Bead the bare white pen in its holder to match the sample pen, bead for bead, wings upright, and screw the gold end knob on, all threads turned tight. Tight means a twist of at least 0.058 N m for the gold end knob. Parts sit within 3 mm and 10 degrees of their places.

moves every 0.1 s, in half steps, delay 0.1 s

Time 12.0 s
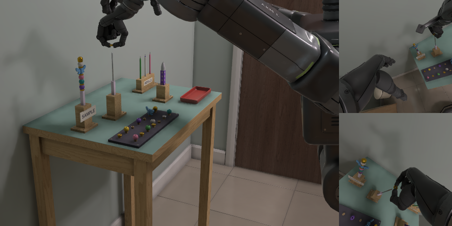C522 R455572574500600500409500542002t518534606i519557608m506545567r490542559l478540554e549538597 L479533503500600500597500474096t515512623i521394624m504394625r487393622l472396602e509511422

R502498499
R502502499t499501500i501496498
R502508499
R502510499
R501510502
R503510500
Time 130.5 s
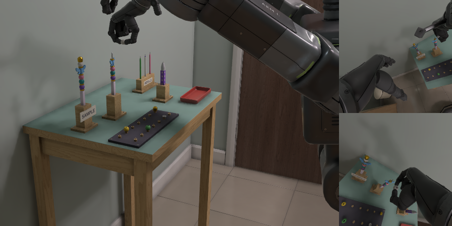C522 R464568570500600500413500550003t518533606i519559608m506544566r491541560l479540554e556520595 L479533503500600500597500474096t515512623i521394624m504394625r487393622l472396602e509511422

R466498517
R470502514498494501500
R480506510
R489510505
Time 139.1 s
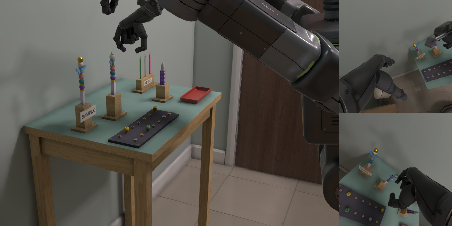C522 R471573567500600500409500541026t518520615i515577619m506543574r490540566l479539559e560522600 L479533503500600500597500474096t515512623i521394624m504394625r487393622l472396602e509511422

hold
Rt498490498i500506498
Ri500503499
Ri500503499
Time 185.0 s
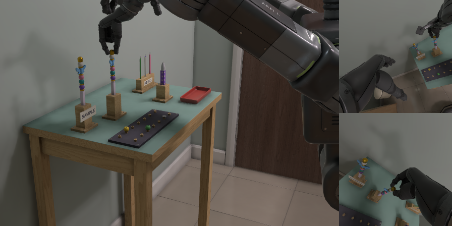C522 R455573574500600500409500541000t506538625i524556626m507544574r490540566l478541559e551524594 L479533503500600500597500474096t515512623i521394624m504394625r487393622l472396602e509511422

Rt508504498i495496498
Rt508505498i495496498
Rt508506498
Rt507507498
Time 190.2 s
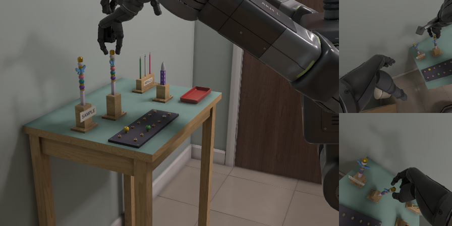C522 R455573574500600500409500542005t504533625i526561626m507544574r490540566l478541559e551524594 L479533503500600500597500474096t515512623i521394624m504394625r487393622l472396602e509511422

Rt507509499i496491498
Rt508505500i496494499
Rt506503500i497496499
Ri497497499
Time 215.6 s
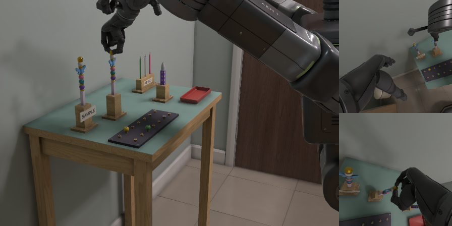C522 R456577574499600500436500577003t516534606i518559608m506545563r490543556l478542551e546524587 L479533503500600500597500474096t515512623i521394624m504394625r487393622l472396602e509511422

R503500498502512499500
R503500498500510497500e491496484
R503500498499510498500
R503498498500512500500
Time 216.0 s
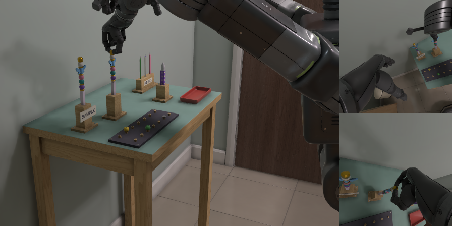C522 R456577574500600500443500582003t516534606i518559608m506545563r490543556l478542551e544523584 L479533503500600500597500474096t515512623i521394624m504394625r487393622l472396602e509511422

R503500498500520500500
R503500498500526500500t504510495i502488493
R503500498500530500500
R503500498500530500500
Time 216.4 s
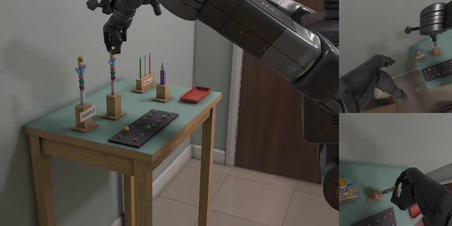C522 R456577574500600500456500590003t516534606i518559608m506545563r490543556l478542551e542523581 L479533503500600500597500474096t515512623i521394624m504394625r487393622l472396602e509511422

R503498498500530500500
R503498498500530500500
R503500498500530500500
R503500498500528500500
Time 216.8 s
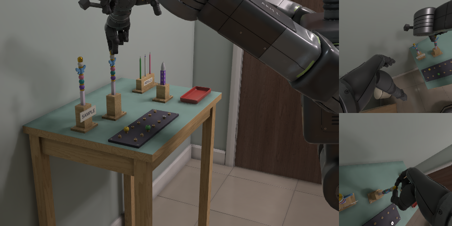C522 R456577574500600500476500597003t516534606i518559608m506545563r490543556l478542551e538524575 L479533503500600500597500474096t515512623i521394624m504394625r487393622l472396602e509511422

R503500498500522500500
R503500498500516500500
R503500498500512500500
R503500498499510498500
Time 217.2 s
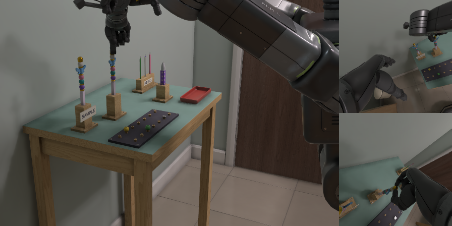C522 R456577574500600500491500600003t516534606i518559608m506545563r490543556l478542551e535526571 L479533503500600500597500474096t515512623i521394624m504394625r487393622l472396602e509511422

R503500498499510498500
R503500498500512500500
R503500498500518500500
R502500496500522500500
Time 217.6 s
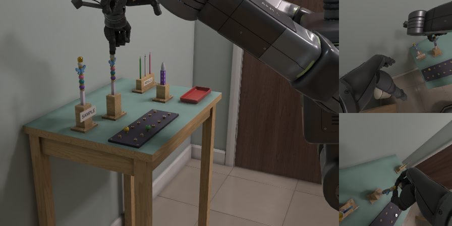C522 R456577574500600500499500600003t516534606i518559608m506545563r490543556l478542551e534527568 L479533503500600500597500474096t515512623i521394624m504394625r487393622l472396602e509511422

R502500496500516500500
hold
hold
Rt505511495i502489494
hold
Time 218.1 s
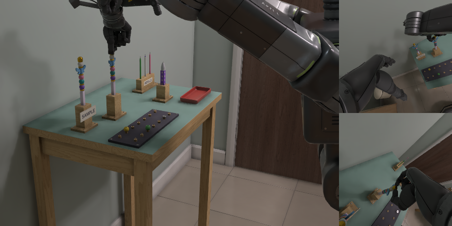C522 R456577573500600500508500600003t516534606i518558608m506545563r490543556l478542551e532529564 L479533503500600500597500474096t515512623i521394624m504394625r487393622l472396602e509511422

R502500499
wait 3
Rt502506497i501494497
Rt500501500i500499500
Rt500499500i500501500
Rt500498500i500502500
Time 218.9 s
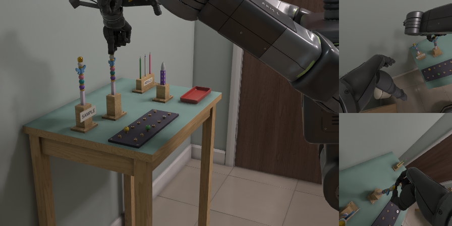C522 R456577573500600500508500600003t516533606i518559608m506545563r490543556l478542551e532529564 L479533503500600500597500474096t515512623i521394624m504394625r487393622l472396602e509511422

Rt501497501i500502500
Rt501496501i500503500
Rt501494501i499507500m500499504r500499504l500499503
Rt500497500i499506500m500499506
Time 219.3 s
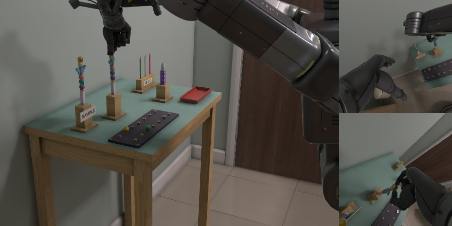C522 R456577573500600500508500600009t517530607i518562608m506545563r490543556l478542551e532529564 L479533503500600500597500474096t515512623i521394624m504394625r487393622l472396602e509511422

Rt500498499r500498507l501498506
Ri500501500m500500506l500499503
Rm500500506r500500503l500500503
Rr500500502l500500502
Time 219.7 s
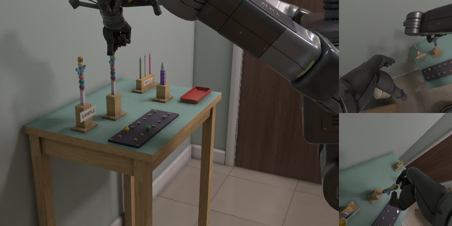C522 R456577573500600500508500600013t517527606i517567608m506544570r490541563l478540556e532529564 L479533503500600500597500474096t515512623i521394624m504394625r487393622l472396602e509511422

Rr500500502
hold
Rr500500502l501500501
Rr500499501
hold
Rl500499501
hold
R504498502
hold
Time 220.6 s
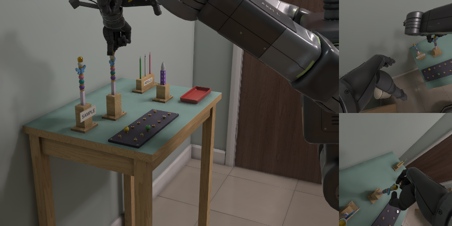C522 R456577573500600500508500600014t517527606i518567608m506544574r490540566l479539559e532529565 L479533503500600500597500474096t515512623i521394624m504394625r487393622l472396602e509511422

hold
hold
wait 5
R502498499500476500500
R502498499500452500500
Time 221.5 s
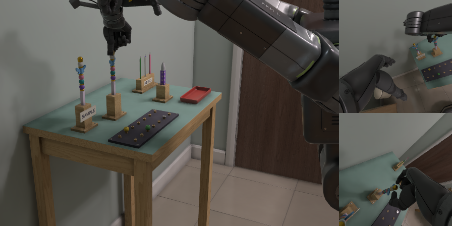C522 R456577574500600500508500600014t517527606i518567608m506544574r490540566l478539559e532529565 L479533503500600500597500474096t515512623i521394624m504394625r487393622l472396602e509511422

R504496502500442500500
R504496502500440500500
R501498502498440501500
R500498500498440501500
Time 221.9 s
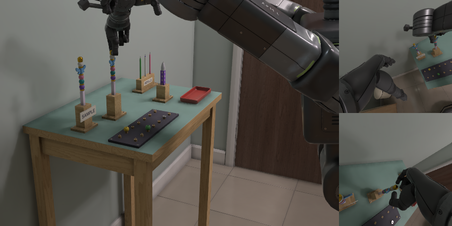C522 R456577574500600501470500595014t517527606i518567608m506544574r490540566l478539559e539524576 L479533503500600500597500474096t515512623i521394624m504394625r487393622l472396602e509511422

R498498501498440501500
R500496503500444500500
R501496502500466500500
hold
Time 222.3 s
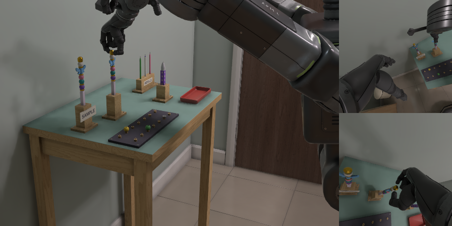C522 R456577574501600500433500574014t517527606i518567608m506544574r490540566l478539559e546524587 L479533503500600500597500474096t515512623i521394624m504394625r487393622l472396602e509511422

hold
hold
hold
hold
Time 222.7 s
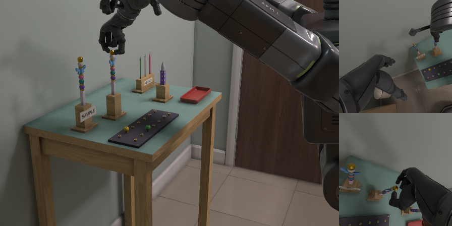C522 R455577574500600500429500570014t517527606i518567608m506544574r490540566l478539559e547524588 L479533503500600500597500474096t515512623i521394624m504394625r487393622l472396602e509511422

Rt501503500i500497500
Rt501505500i501495500
Ri500495500
Rt500503500i500495500
Rt500502500i500495500
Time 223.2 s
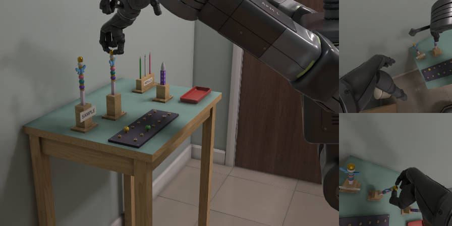C522 R456577574500600500429500571007t518531606i518562608m506544574r490540566l478539559e547524588 L479533503500600500597500474096t515512623i521394624m504394625r487393622l472396602e509511422

Ri501495500
Ri500497500
Rt500502498i500497498
Rt500507496i501493495m500500497r500500497l501500497
Rt501510495i502490494
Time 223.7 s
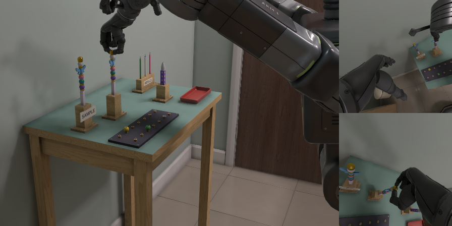C522 R456577574500600500429500571004t518532607i518559608m506544574r490540566l478539559e547524588 L479533503500600500597500474096t515512623i521394624m504394625r487393622l472396602e509511422

Rm500500497r500500497
Ri502490495m500500497r500500497l501501497
Rt500505498i501493497m500500497r500500497
Rt501504498i501494497m500500497
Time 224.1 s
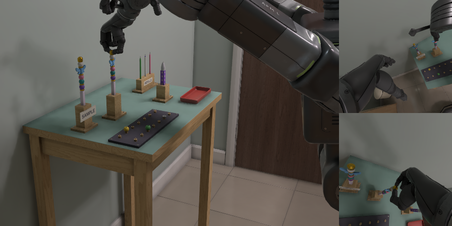C522 R456577574500600500429500571003t518533606i518558608m507544570r490540562l479539556e547524588 L479533503500600500597500474096t515512623i521394624m504394625r487393622l472396602e509511422

Rm500500497r500500497l500500498
Rm500500497l500500498
Rm500500497r500501497l500500498
hold
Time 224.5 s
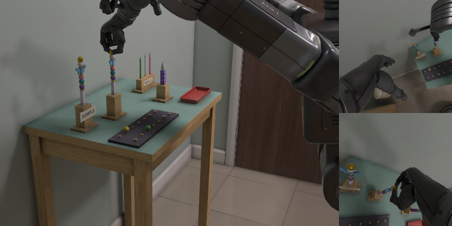C522 R455577574500600500429500571003t518533606i518558608m507544566r490540559l479540553e547524588 L479533503500600500597500474096t515512623i521394624m504394625r487393622l472396602e509511422

R503500498500510500500t500504498m500501498l500501499
R503500498500522500500
R503500498500528500500m500501498r499501499l500501499
R502500499500530500500t501505498i501493497l500501499
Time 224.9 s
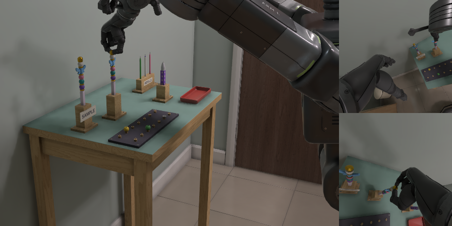C522 R456577574500600500434500575003t517533606i518558608m507545564r490541557l479541552e546524587 L479533503500600500597500474096t515512623i521394624m504394625r487393622l472396602e509511422

R503500498500530500500t501506497i501492496r500501499
R503498498500528500500t502508496i502491496r500502499
R503498498500528500500t502509496i502490495e483496470
R502498499500528500500t502510495i502489494
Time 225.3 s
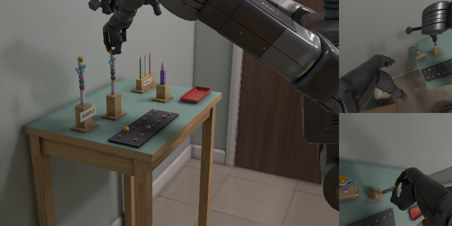C522 R456577574500600500452500588003t517533606i518558608m507545562r490542556l478542551e542524582 L479533503500600500597500474096t515512623i521394624m504394625r487393622l472396602e509511422

R503498498500530500500i502488494
R503498498500528500500
R503498498500522500500
R503500498500514500500
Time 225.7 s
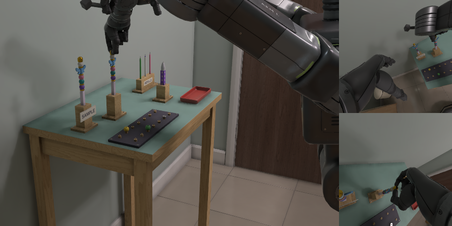C522 R456577574500600500471500596003t516534606i520558608m507545562r490543556l478542551e539524576 L479533503500600500597500474096t515512623i521394624m504394625r487393622l472396602e509511422

R503500498500510500500
R504500499500510500500
R504500499500510500500
R502500499500510500500
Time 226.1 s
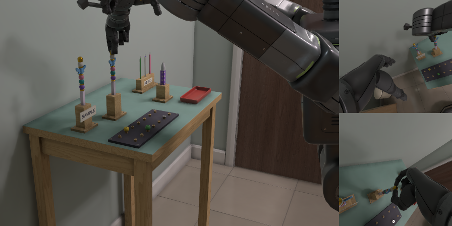C522 R456577574499600500479500598003t516534606i520558608m507545562r490543556l478542551e537524574 L479533503500600500597500474096t515512623i521394624m504394625r487393622l472396602e509511422

R502500499500510500500t505510495
R503500498500510500500
R502498499500500500500
hold
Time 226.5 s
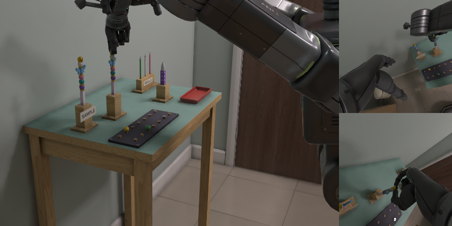C522 R456577574499600500486500599003t515534606i520558608m507545562r490543556l478542551e536525572 L479533503500600500597500474096t515512623i521394624m504394625r487393622l472396602e509511422

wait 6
Rt506511495
hold
Rt506510495
Rt502505498i500494497
Rt499500500i500501500
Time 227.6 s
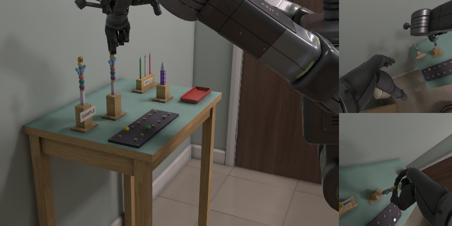C522 R456577574499600500484500599003t517533606i520558608m507545562r490543556l478542551e536525572 L479533503500600500597500474096t515512623i521394624m504394625r487393622l472396602e509511422

Rt499499500
Rt500498500i500502500
R503498500t501497501i500502500
Rt500496500i500503500
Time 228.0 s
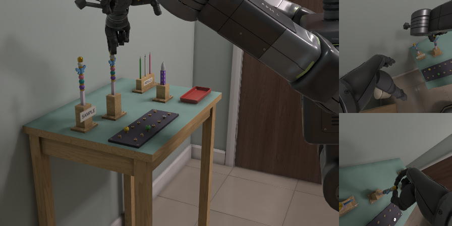C522 R456577574499600500484500599005t515532606i520560609m507545562r490543556l478542551e536525572 L479533503500600500597500474096t515512623i521394624m504394625r487393622l472396602e509511422

Rt501494500i499507500m500499505r500499502l500499501
Rt501497499i498506499m500499506r500498506l501498505
Ri498504499m500500506r500499505l500499504
Ri498501499m500500506r500499503l500499503
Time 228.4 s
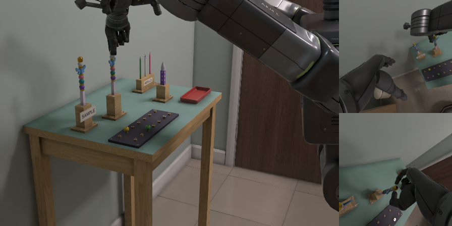C522 R456577574499600500485500599013t516527606i519566608m507544566r490542558l478541552e536525572 L479533503500600500597500474096t515512623i521394624m504394625r487393622l472396602e509511422

Rm500500505r500498503l501498503
Rm500499505r500498504l501498503
hold
hold
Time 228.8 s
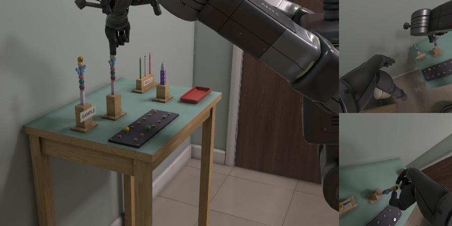C522 R456577574499600500485500599013t517527606i517567608m507544573r490539563l479538557e536525572 L479533503500600500597500474096t515512623i521394624m504394625r487393622l472396602e509511422

Rr500501501l500501501
Rr500501501
Rr500501501
Rl500500501
hold
Rt500497500i500502500
R503490500
R503484500
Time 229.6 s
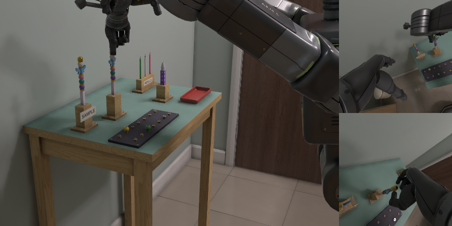C522 R456577574499600500485500599015t517526606i517568608m507543574r490540566l479539559e536525572 L479533503500600500597500474096t515512623i521394624m504394625r487393622l472396602e509511422

R502482499
R503482498
R503476498
R503470500
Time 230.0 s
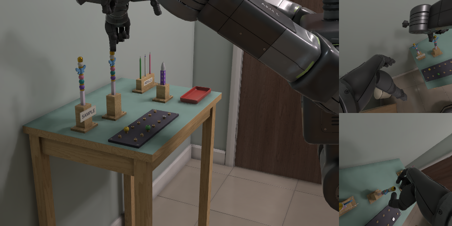C522 R456574574499600500485500599017t517524606i517569608m507543574r490540566l479539559e537524572 L479533503500600500597500474096t515512623i521394624m504394625r487393622l472396602e509511422

R503462500
R504456499500498500500
R508454494500488500500
R514458492500478500500
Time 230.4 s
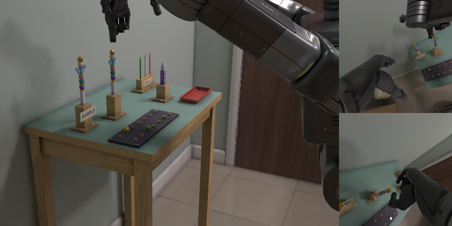C522 R456566574500600500483500599017t517524606i517569608m507543574r490540566l479539559e537521570 L479533503500600500597500474096t515512623i521394624m504394625r487393622l472396602e509511422

R523464491500470500500
R531472488500466500500
R538480485500462500500
R542486482500460500500
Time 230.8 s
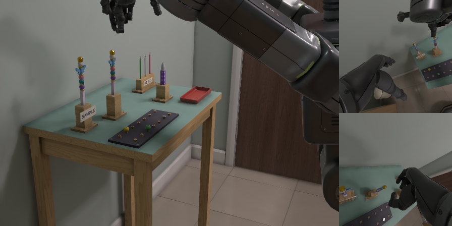C522 R461559572499600500462500592017t517524606i517569608m507543574r490540566l479539559e544515577 L479533503500600500597500474096t515512623i521394624m504394625r487393622l472396602e509511422

R543490481500462500500
R542492480500462500500
R540492481499462498500
R540492481499462498500
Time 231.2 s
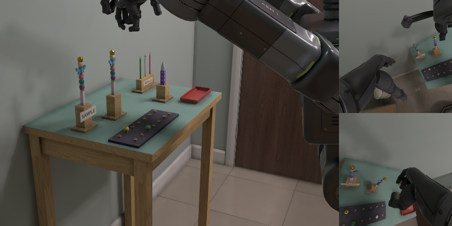C522 R469558568499600500437499578017t517524606i517569608m507543574r490540566l479539559e553512587 L479533503500600500597500474096t515512623i521394624m504394625r487393622l472396602e509511422

R542492480500462500500
R540494481500462500500
R537494483499464498500
R534492486499468498500
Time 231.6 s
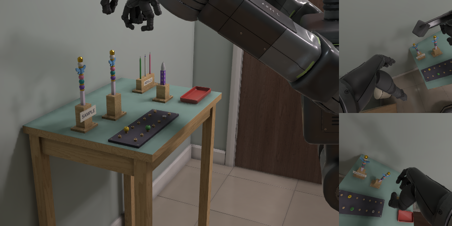C522 R478557564500600500418499558017t517524606i517569608m507543574r490540566l479539559e562513596 L479533503500600500597500474096t515512623i521394624m504394625r487393622l472396602e509511422

R528494487500476500500e526500519
R521496488500482500500
R513496491500488500500
R508496497
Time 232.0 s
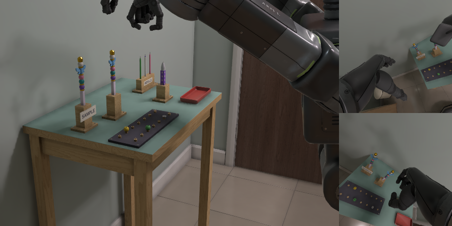C522 R483556562500600500410499543017t517524606i517569608m507543574r490540566l479539559e567513600 L479533503500600500597500474096t515512623i521394624m504394625r487393622l472396602e509511422

hold
R503498498
hold
hold
R502496499500498500500
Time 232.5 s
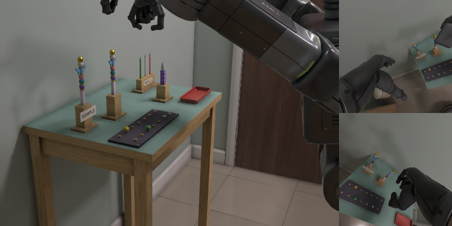C522 R483556562500600500409500542017t517524606i517569608m507543574r490540566l479539559e568514601 L479533503500600500597500474096t515512623i521394624m504394625r487393622l472396602e509511422

hold
R502498499
hold
hold
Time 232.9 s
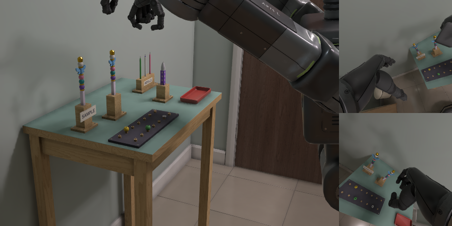C522 R483556562500600500409500541017t517524606i517569608m507543574r490540566l479539559e568514601 L479533503500600500597500474096t515512623i521394624m504394625r487393622l472396602e509511422

hold
hold
hold
hold
